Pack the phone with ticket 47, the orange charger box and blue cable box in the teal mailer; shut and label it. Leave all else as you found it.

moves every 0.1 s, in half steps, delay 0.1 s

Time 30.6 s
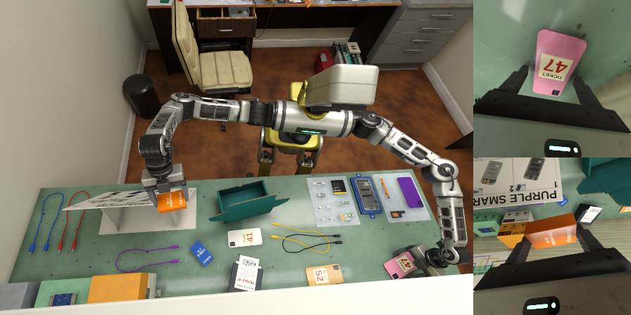C562 R452677299507591460598502522083e453663384 L680761258478597490541500409089e688685332

hold
hold
L500500500502500500478
hold
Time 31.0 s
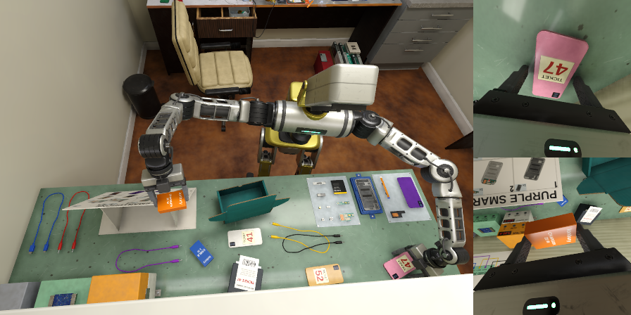C562 R452677299507591460598502522083e453663384 L680761258478597490541500409089e688685331

L500500500500500500500
hold
hold
L500500500500500500496
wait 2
L492468506
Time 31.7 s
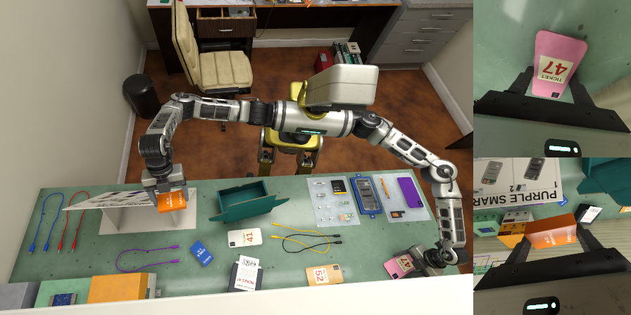C562 R452677299507591460598502522083e453663384 L680761258478597490541500409071e688685331

L479440517500502500500
L453444536
L430466557500504500500
L420478565e530476545
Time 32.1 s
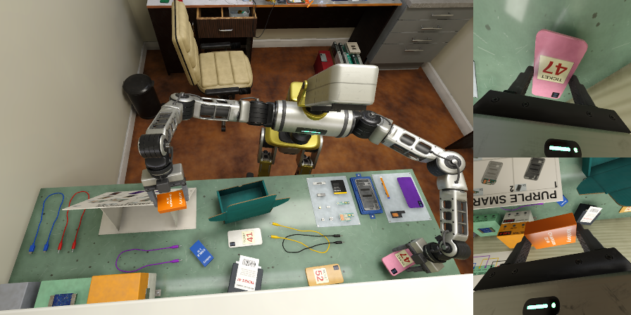C562 R452677299507591460598502522083e453663384 L671751265479597490540500408071e694678339

L418482567500504502500
L418484567
L418486567500504502500e515504525
L418488567500504500500e511508518
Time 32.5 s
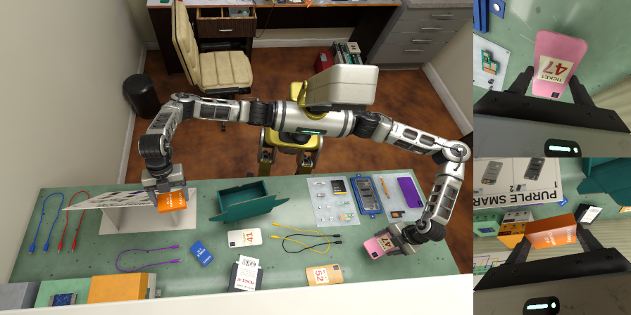C562 R452677299507591460598502522083e453663383 L653748280478597490537499407071e699676347

L418488567502504500500e504500508
L418488567502504502500
L418488567500504502500
L418486565500504500500
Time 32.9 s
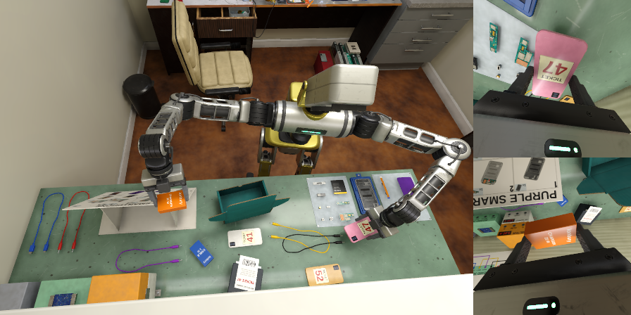C562 R452677299507591460598502522083e453663383 L635745295478597491535499406071e699676347

L416488563
L414488561500504502500
L414488561500504502500e464474455
L414488559e452468446
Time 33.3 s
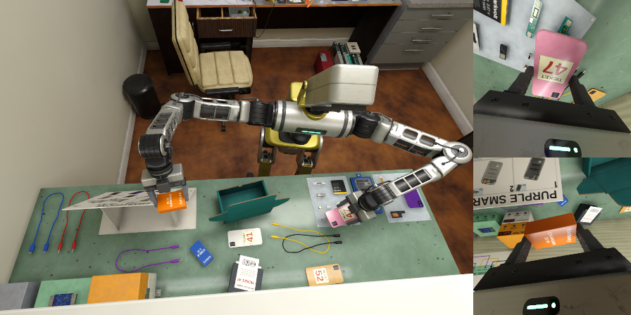C562 R452677299507591460598502521083e453663383 L616742309477597492532499405071e693672339

L414488555502502500500e444470440
L412488553e430472437
L410488551500502502500e416470437
L406486548500504502500
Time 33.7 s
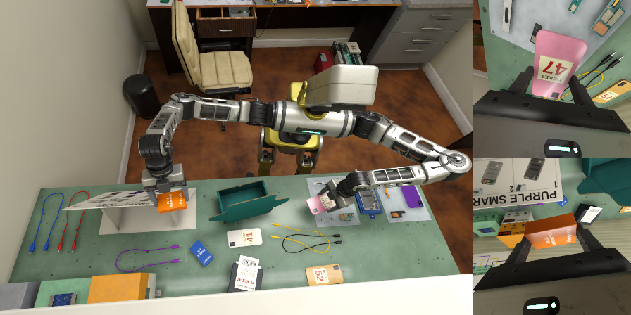C562 R452677299507591460598502521083e453663383 L596740321477597492531500405071e677665325

L406486546
L403488540500502500500
L401488534
L401488530500502502500e385486476
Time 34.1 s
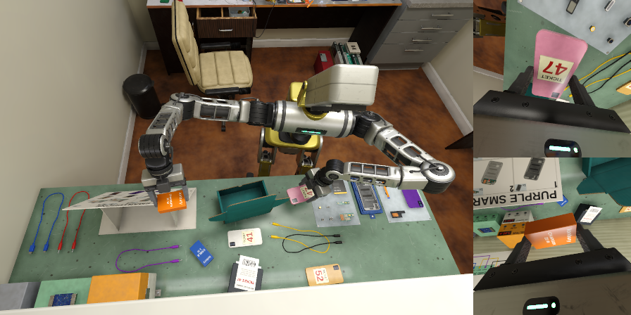C562 R452677299507591460598502521083e453663383 L574737330478597493529499404071e652661314

L399488524e389488486
L397488516500502502500e394496494
L396490508500502500500e400502500
L398492498500502500500e406508506
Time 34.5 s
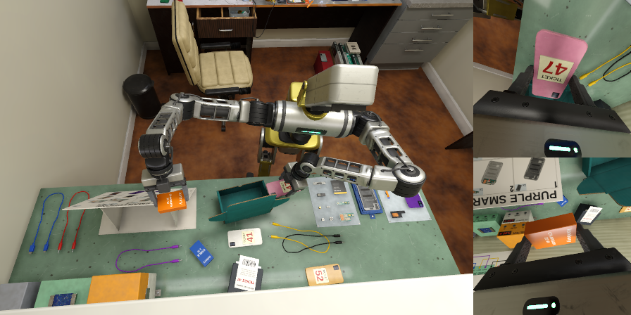C562 R452677299507591460598502521083e453663383 L551735334477597493527500404071e628660313

L398492490
L397494480500502502500
L401500470
L406512459
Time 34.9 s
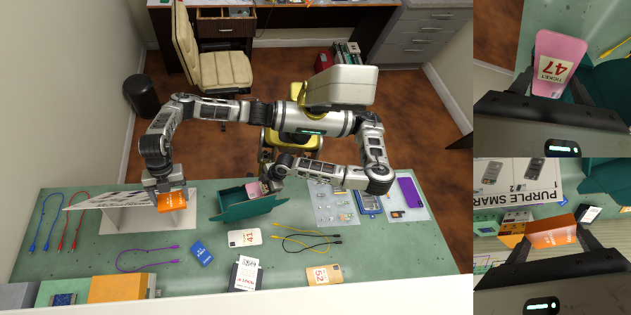C562 R452677299507591460598502521083e453663383 L529734330477597494526500403071e609664315

L418518455498502502500
L453514470
L487504486
hold
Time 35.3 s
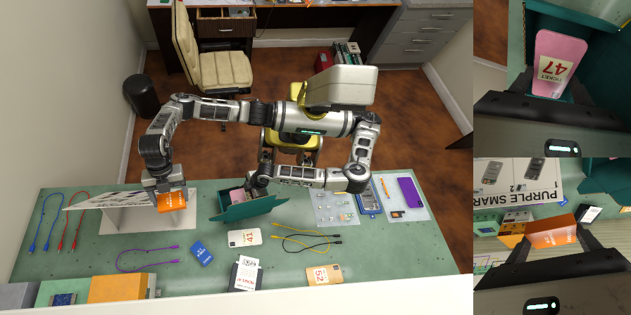C562 R452677299507591460598502521083e453663383 L517737324477597494525500403071e600670318

hold
L500500498
hold
L502520500
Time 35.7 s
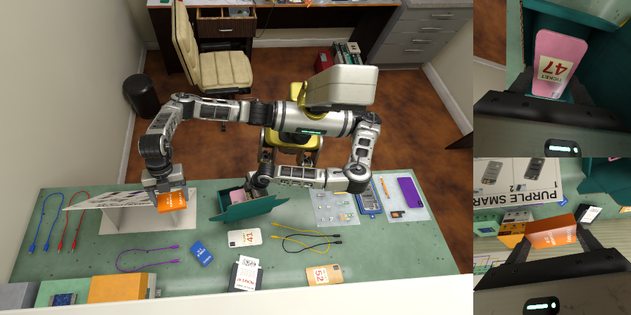C562 R452677299507591460598502522083e453663383 L517737324476597493525500403071e600669318

L502554500
L500578500
L500584498
L500574498502498500500
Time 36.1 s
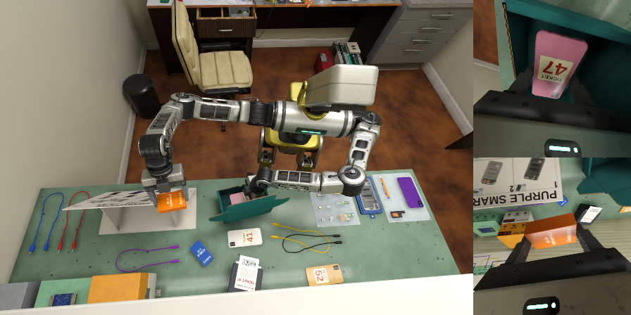C562 R452677299507591460598502521083e453663383 L517753324477597494525500403071e598677318

L502554500
L500530502500500500500
L500512500
hold
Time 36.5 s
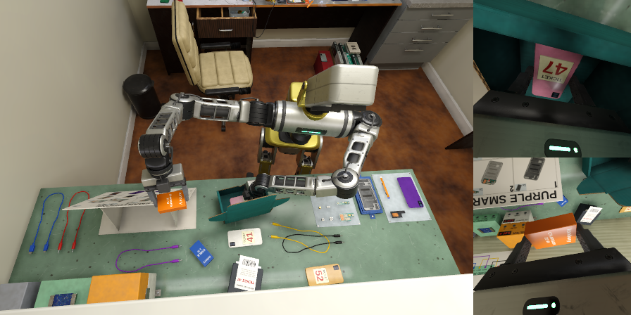C562 R452677299507591460598502522083e453663383 L517760324477597494526500403071e597682318

hold
L500502500500500500511
hold
hold
hold
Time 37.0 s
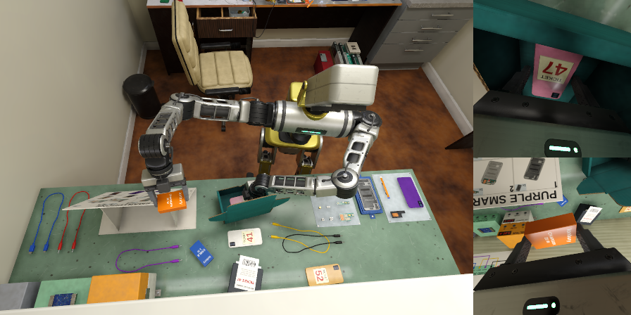C562 R452677299507591460598502521083e453663383 L517761324477597494526500403082e597682318

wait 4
R506502502 L500494500
R538510513 L500466500
R573518525 L502432500
R587522531500498500500 L502410500
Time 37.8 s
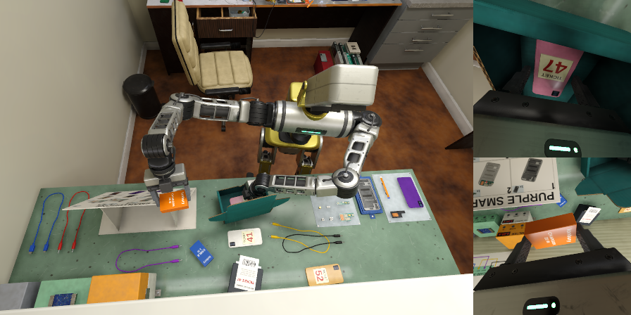C562 R458679301507591460598502521083e452666386 L517755324477597494526500403082e598678317

R587526533 L506400502
R583536531502498498500 L518400505
R577548529 L534406513
R569562527 L553418518
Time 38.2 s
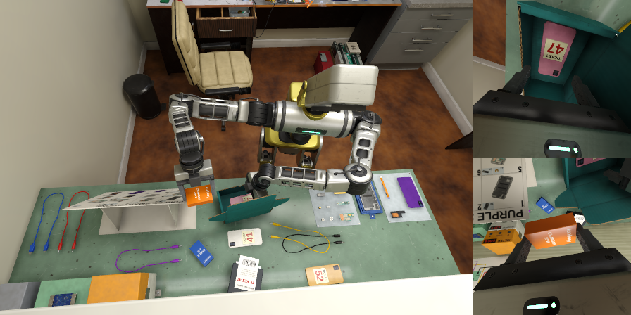C562 R479688308507591460597502523083e450670389 L521731325476597494526500403082e605666317

R559572526502498498500 L569428521498500500500
R553576524 L581440521496502502500e578448495
R549580522 L587450521496504502500
R547582522502498498500 L593458517496504504500
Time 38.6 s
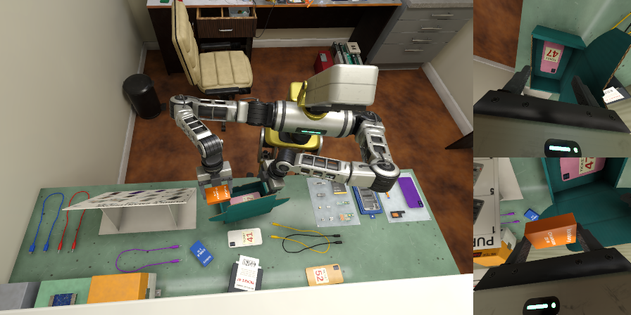C562 R490703313508592461597501523083e449677393 L536718329475597492525498403082e621655315

R545582520 L596464508494504504500
R547582520500498500500 L598472498492506506500
R545582518500498500500 L598482486490506506500
R539584517 L595492464488506508500
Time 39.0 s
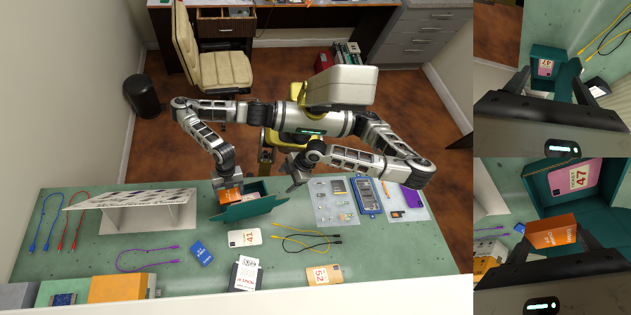C562 R501724318509592462597501525083e449680393 L560710330469594486521493402082e646652317

R533580513502498498500 L588502447486508511500
R518550507 L576514433486510511500e611540528
L565520422484510511500
R500500500 L559522416482510513500
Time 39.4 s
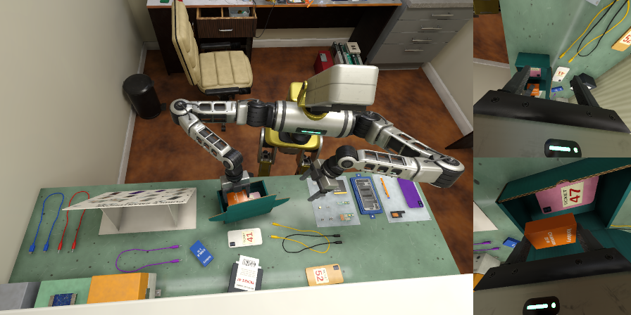C562 R506735320510592462597500525083e449681391 L577712315460589479515483403082e671661322

L559524418480510513500
L565518422479510515500
L566510434479510515500
L543504460486508509500
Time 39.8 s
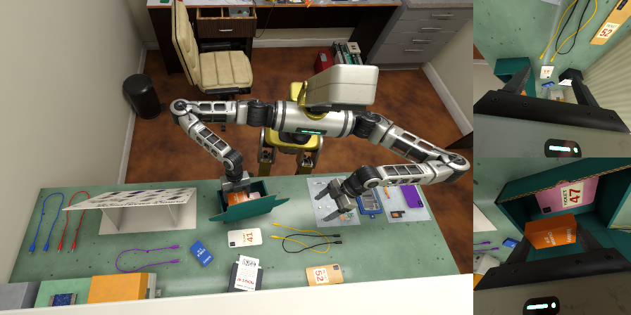C562 R506735320510592462597499525083e449681391 L590716300450581470511472405082e689674334

L514500487
L500500498498500500500
hold
L500500502
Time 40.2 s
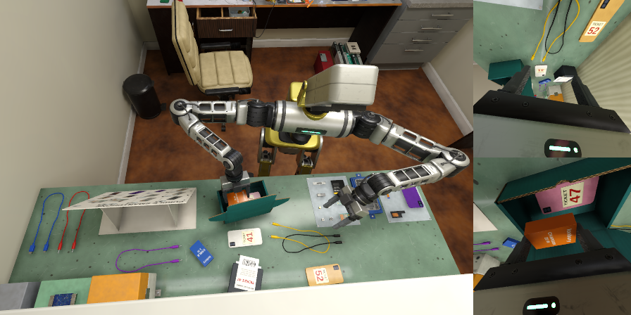C562 R506735320510592462597499525083e449681391 L593716297447578468509468406082e691675336

R500506500
R498534500
R498564502
R500578502498500502500
